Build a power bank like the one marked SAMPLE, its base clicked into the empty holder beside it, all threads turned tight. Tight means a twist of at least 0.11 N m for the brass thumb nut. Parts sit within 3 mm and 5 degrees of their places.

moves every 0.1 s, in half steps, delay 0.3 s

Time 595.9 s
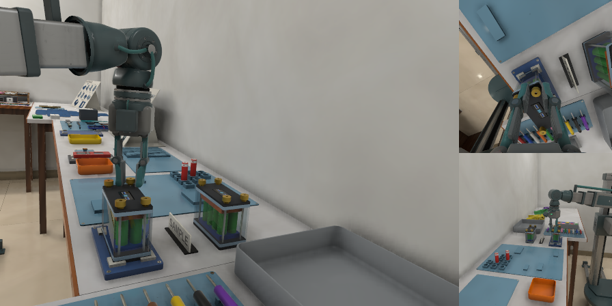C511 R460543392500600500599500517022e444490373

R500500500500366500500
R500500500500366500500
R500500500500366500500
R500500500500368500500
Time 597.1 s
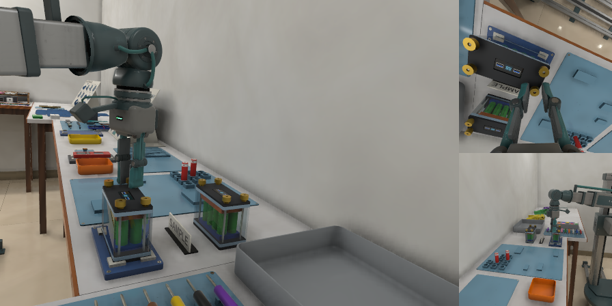C511 R460544392500600500414500551022e445490372

R500500500500368500500
R500500500500366500500
R500500500500366500500
R500500500500366500500
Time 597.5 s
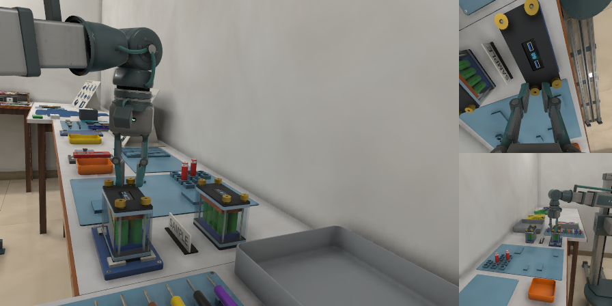C511 R460544392500600500404500472022e445490372

R500500500500366500500
R500500500500366500500
R500500500500366500500
R500500500500368500500
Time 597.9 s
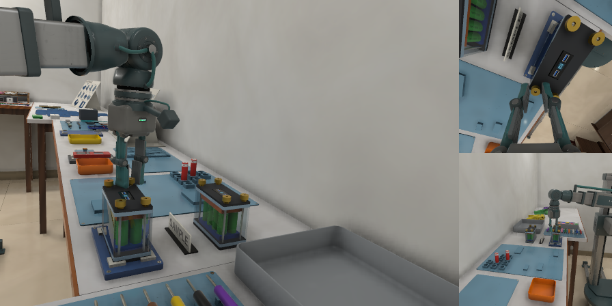C511 R460544392500600500454500411022e445489373

R500500500500374500500
R500500500502412499500
R500500500502454499500
hold
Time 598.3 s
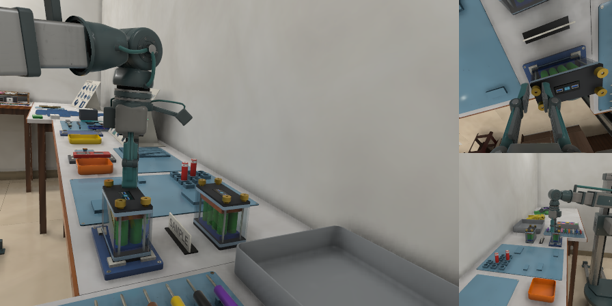C511 R460544392500600500533500406022e445490373

hold
hold
R500500500500500500489
hold
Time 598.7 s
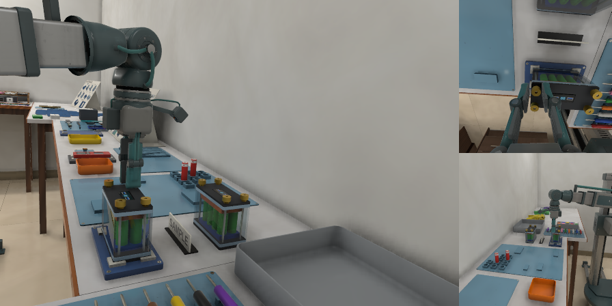C511 R460544392500600500559500419022e444490372

hold
hold
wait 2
R498500501500508500495
R498500501500546500500
